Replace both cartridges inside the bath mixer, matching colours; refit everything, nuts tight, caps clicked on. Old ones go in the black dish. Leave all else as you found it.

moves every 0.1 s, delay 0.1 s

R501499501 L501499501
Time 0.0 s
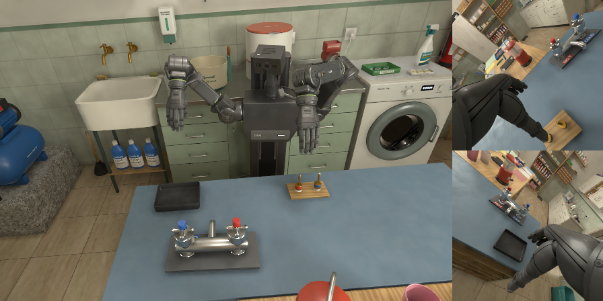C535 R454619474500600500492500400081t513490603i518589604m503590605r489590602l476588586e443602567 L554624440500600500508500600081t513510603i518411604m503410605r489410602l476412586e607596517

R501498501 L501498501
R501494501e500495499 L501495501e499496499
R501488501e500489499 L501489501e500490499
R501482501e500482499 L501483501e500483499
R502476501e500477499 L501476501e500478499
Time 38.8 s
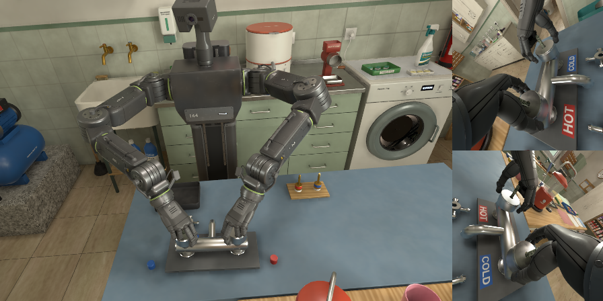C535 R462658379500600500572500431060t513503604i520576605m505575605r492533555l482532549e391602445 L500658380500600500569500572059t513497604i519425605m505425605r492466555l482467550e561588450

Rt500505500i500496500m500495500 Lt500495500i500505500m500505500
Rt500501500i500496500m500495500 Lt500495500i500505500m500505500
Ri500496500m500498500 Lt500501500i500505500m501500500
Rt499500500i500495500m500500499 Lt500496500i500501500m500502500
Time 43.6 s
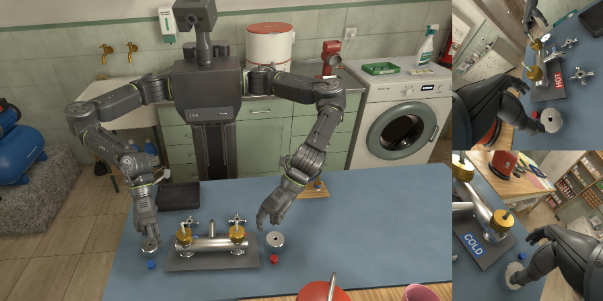C535 R444655382499600500516500401068t513499604i520579605m505580605r492534556l482533549e380598451 L523649384500600500587500550068t512501604i521421606m505420605r491467554l482466549e577593460

R530474497500539499500e546481475 L470470496500515500500r500499501
R529475497500539500500e553470477 L465476496500515500500
R527478497500539500500e557463481 L464484495500515500500l500501501
R524481497500539501500e562459486 L465491496500515500500
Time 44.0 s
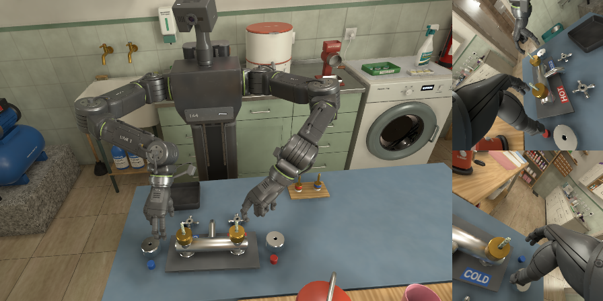C535 R453647380500600500472500404068t513499604i520579605m505580605r492534556l482533549e396589443 L513640382500600500594500534068t512501604i521421606m505420605r492466555l482467550e569591454

R521483497499539500500e564462491 L469497496500514500500
R518485498500539500500e567464496 L472500497500514500500
R514488499500539500500e570467501 L477502498500514500500
R511490499500538501500e570473506 L482502499500514501500
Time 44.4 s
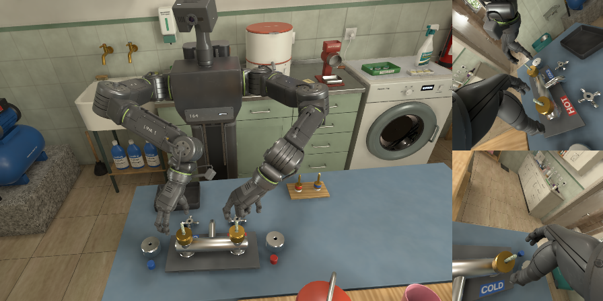C535 R460643379500600501433501426068t513499604i520579605m505580605r492534556l482533549e417577442 L503640380500600500598500518068t512501604i521421606m505420605r492466555l482467550e559593448

R508492500499531501500e560482507 L488502500500512500500
R506493500499523500500e546491506 L492501500500509500500
R503495501499513500500e527497504 L495500501
Re513501501
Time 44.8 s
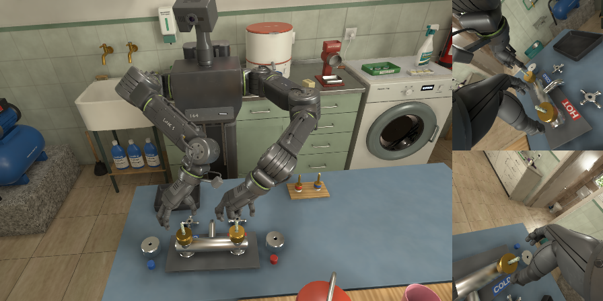C535 R462641379500600500413500450068t513499604i520579605m505580605r492534556l482533549e434571444 L500640380500600500600500506068t512501604i521421606m505420605r492466555l482467550e554594446

hold
R499500501
R499500501500500500500
hold
R499503502500501500500t499505500i500495500m500495500 L500503501500501500500t500495500i499504500m500505500
R499508502500502500500 L500508501500503500500
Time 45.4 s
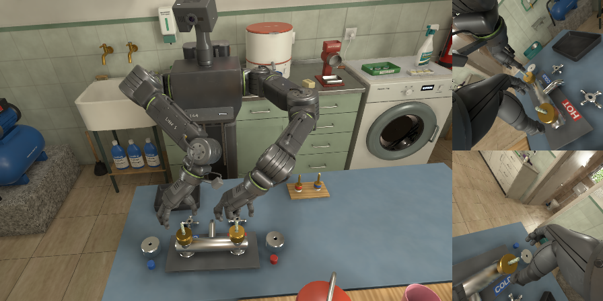C535 R462640379500600500413500451068t513499604i520579605m505580605r492534556l482533549e435571444 L500640380500600500600500506068t512501604i521421606m505420605r492466555l482467550e554594446

R499519502500503500500t500505500i500495500m500495500 L499519501500504500500t500495500i500504500m500505500
R499530501500504500500t500505500i500495500m500495500 L499530501500506500500t500495500i500504500m500505500
R499537501500505499500t500505500i500495500m500495500 L499537501499506500500t500495500i500504500m500505500
R499537501500505499500t500505500i500495500m500495500 L500537502500507500500t500495500i500504500m500505500e487519496
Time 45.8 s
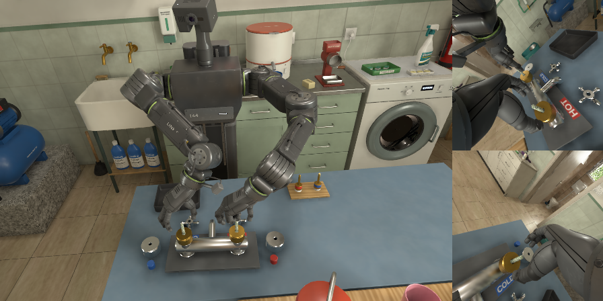C535 R462646379500600500411500454056t513505605i520573605m505573605r492534556l482533549e435574443 L500646380500600500600500502056t513495604i520426606m505427606r492466555l482467550e552598445

R499530502500505500500t500504500i500495500m500495500 L500530502500506500500t500495500i500504500m500505500
R499521503500504500500t500504500i500495500m500495500 L500520502500505500500t500496500i500504500m500505500
R499512502t500504500i500495500m500495500 L499512502t500496500i500504500m500505500
R499506502t500504500i500495500m500495500 Lt500496500i500505500m500506500
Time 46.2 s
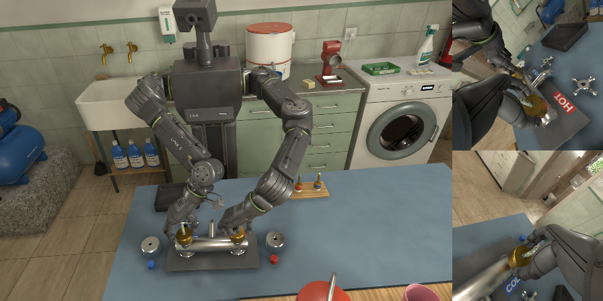C535 R462657379500600500409500459044t513511605i520566605m505567605r492534556l482533549e437582441 L500657380500600501600500495045t513490604i520431606m505433606r492466555l482467550e549603444

Rt500499500i499500500m500498500 Lt500496500i500505500m500501500
Rt501513498i499494499m500494498r500500499 Lt500501500i500505500
Rt502528493i499487497m500488496r500500497l501500498 Lt501487498i499506499m500507498r500500499l500500499
Rt503537487i498481495m499483494 Lt502473493i499512497m500515495r500500498l501500498
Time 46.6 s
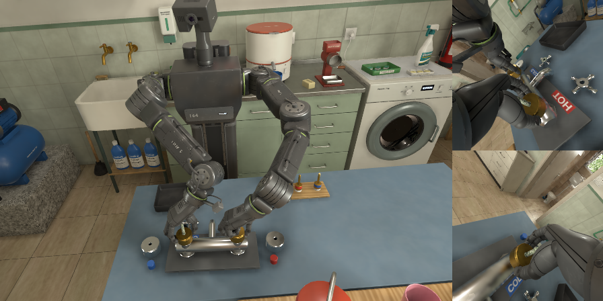C535 R462658379500600500408500460041t513511604i520565605m505564605r492534556l482533549e437583441 L500658380500600500600500494041t512488605i520435606m505435606r492466555l482467550e549604444

Rt504536488 Lt503468490i499515496m499517494r500500497
Rt504536487i498480495m499482494r500500498l500500498 L500500502t503469491l501500498
Rr500500498 Lt503469491i498517497m499517495r500500498l501500498
Rt505536487r500500498l500500498 Lr500500498
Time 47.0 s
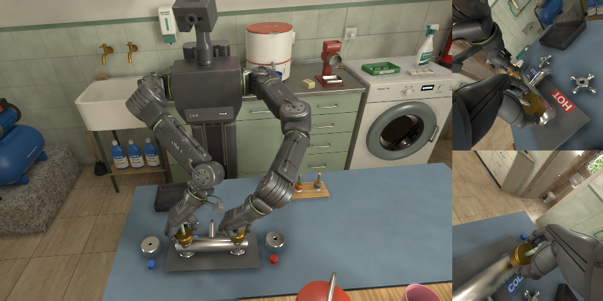C535 R462658379500600500408500460037t512514604i520564605m504564605r492534551l482533546e437583441 L500658380500600500600500494037t512486604i520436605m504436605r492466552l483467547e549604444

Lt504469490r500500498l500500498
R498500501r500500498l500501498 L500500502t504465488i498518496m500519494r500500498l500500498
Lt505463487i498519495m500520493r500500498
Rr500500498l500501498 Lr500500498l500499498
Lt505464487r500499498
hold
Rt505537487r499501499l500501499
hold
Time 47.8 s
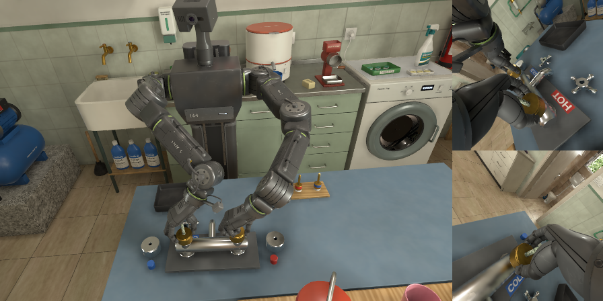C535 R462658379500600500408500460037t512513604i520563605m504563605r492534548l482535543e437583441 L500658380500600500600500494037t512486604i519436605m504436605r492466548l482466544e549604444

R499500501500495500500e493503499 L500500502500495500500
R499499501500489500500e486503497 L500500502500489500500
R499499501500484500500r500501499 L500500502500484500500
R499499501499482500500 L500500502500482500500
R499500501499481500500 L500500502500480500500
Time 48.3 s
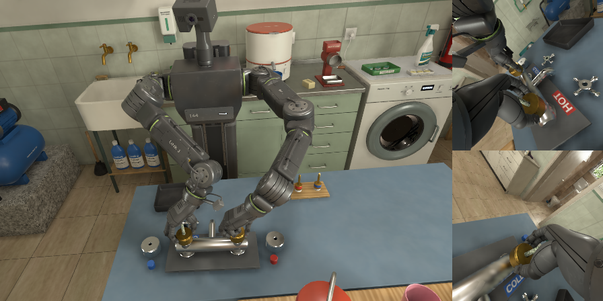C535 R462658379500600501414500449037t514513604i520563605m504562605r491535547l482536542e432582440 L500658380500600500600500505037t512486604i519436605m504436605r492466548l482466544e554603446

R499500501500479500500 L500500502500479500500
R499500501500476500500e479496500 L500500501500476500500
R499500501500472500500e471503498 L500500501500472500500
R500500501500464500500t501537487m501484495r500501500e456511498 L500500501500464500500e511473507
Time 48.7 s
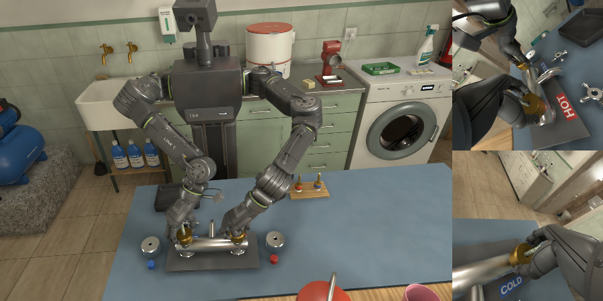C535 R462658379500600500429500429037t514513604i520563605m504562605r491535547l482536542e425580440 L500658380500600500596500530037t512486604i519436605m504436605r492466548l482466544e559600448

R500500501500457500500 L499501501500456500500
R500499501500453500500 L499501502500452500500
R499500501500452500500 L499501502499452500500
R499500501500452500500 L500500502500452500500e460444500
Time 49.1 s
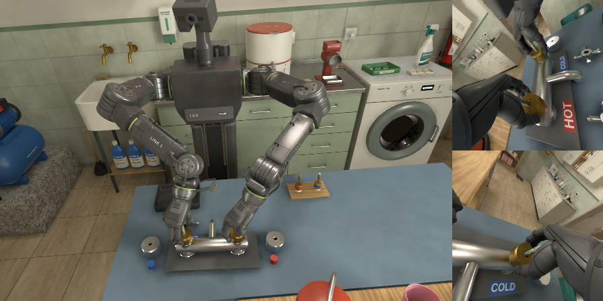C535 R462658379500600500469500405037t512514604i520563605m506563605r492536547l482536542e410582441 L500658380500600500570499571037t512486604i519436605m504437605r492466548l482466544e558584449

R499500501500450499500 L501501502500451500500e463462499
R499500501500448499500 L500500502500448500500e477489496
R500500502500446499500 L500500501499446500500e488512492
R500500502500445500500 L500500501498444500500e492527489
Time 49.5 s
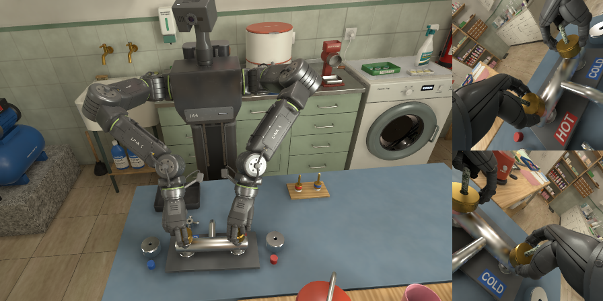C535 R462658379500600501526501404037t512514604i521564605m506563605r492536547l482536542e400583443 L500658380500600501522499598037t512486604i519436605m504437605r492466548l482466544e550575449

R500500502500444500500e477538502 L500500501499443500500
R499500501500441499500t504536487m499481493 L500500501499440500500
R499500501500438499500 L500500501500438499500
R499500501500434498500 L500500501500435499500e446518489
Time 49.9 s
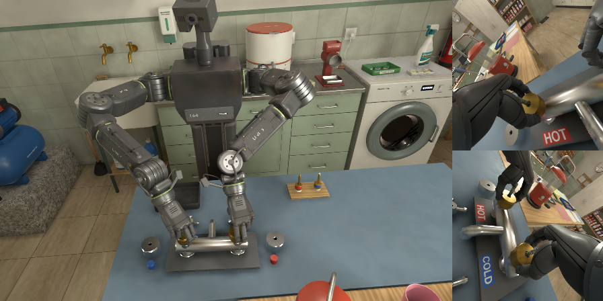C535 R462658379498600500579502439037t512514604i521564605m506564605r492536547l482536542e394596443 L500658380499600500457500590037t513486604i519436605m504437605r492466548l482466544e542582445

R499500502501432498500 L501501502501433499500t503463486m500518493r500499499l500499499e432513493
R500500502501446498500 L500501502500446499500e438508498
R500500503501467498500 L499500502499467499500
hold
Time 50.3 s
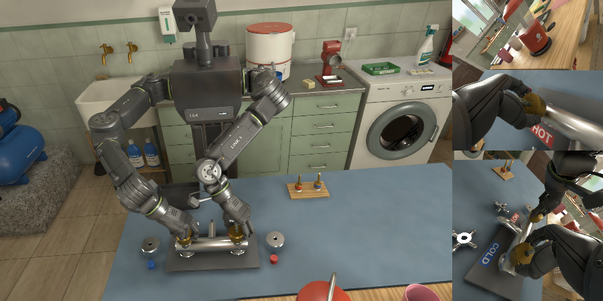C535 R462658379500600500600500504037t513515604i521565605m505564605r492536547l482536542e405606440 L500658380500600500410500543037t512487604i519437605m504438605r492465547l482465543e523584443

L500500502
L500500502500499500500
hold
Rt502524494i498486497m500487496 Lt503474494i499512498m501512497r500499500
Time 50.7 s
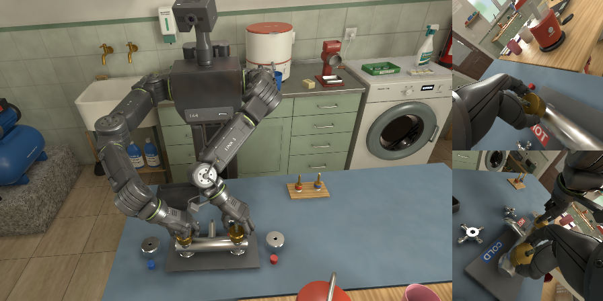C535 R462658379500600500599500510038t512515604i520565605m505564605r492536547l482536542e406606440 L500658380500600500407500537037t512487604i519436605m505437605r492465547l482465543e522584443

R499499502t500506499i500497499m500497499 Lt500494500i500503500m500503500r500499500
Rt500499500i500501500m500501500 L500499501t500501500i500499500m499500500r500501500
Rt500499500i500501500m500501500 Lt500501500i500499500m499499500r500501500
R500499502500506500500t500498500i500501500m500501500 L500499502500506500500t500501500i500498500m500498500
R500499502500527501500t500498500i500501500m500501500 L500499502500527500500t500502500i500498500m500498500
